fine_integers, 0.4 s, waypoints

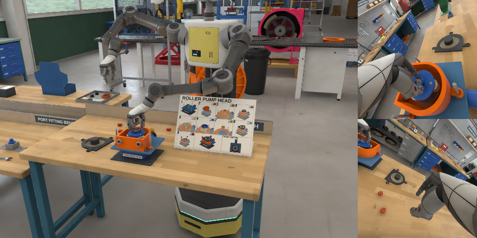R 485 -476 1159, 0 0 -100, 100 1 0, 23, tips 14 23 134, 17 79 135, 7 46 80, -11 44 71. L 736 -33 998, 0 -2 -100, -79 61 -1, 13, tips 15 -31 134, 17 -72 135, 7 -49 68, -11 -46 60. Base. Camera 1857 1050 1638, -76 -55 -35, -58 82 -2
48528,-47568,115919,-22141,-22265,35,2286,1414,2346,13378,1650,7855,13507,651,4649,7981,-1086,4351,7142,73552,-3293,99780,13848,-28160,248,1256,1545,-3134,13361,1658,-7164,13507,736,-4857,6755,-1083,-4628,6005,0,0,0

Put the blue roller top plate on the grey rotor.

48536,-47555,115921,-22144,-22269,46,2259,1444,2327,13381,1640,7815,13502,646,4667,8011,-1085,4350,7152,73571,-3271,99670,13842,-28165,250,1420,1536,-2990,13375,1675,-7256,13504,736,-4808,6798,-1080,-4616,6034,12,-13,1
